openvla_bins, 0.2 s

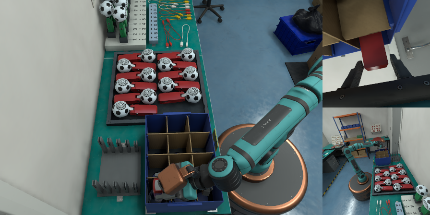R -6 263 783, -87 30 39, 3 82 -57, 62. Base. Camera 1014, 0 -55 -83

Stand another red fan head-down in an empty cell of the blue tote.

156 111 126 91 140 143 145 128 128 128
